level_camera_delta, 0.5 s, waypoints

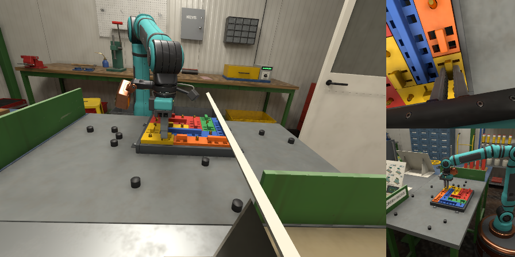R -72 246 519, 0 100 0, 4 0 -100, 11. Camera 303, 3 39 92, 100 -7 0

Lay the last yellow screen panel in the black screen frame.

R500505501500500500518
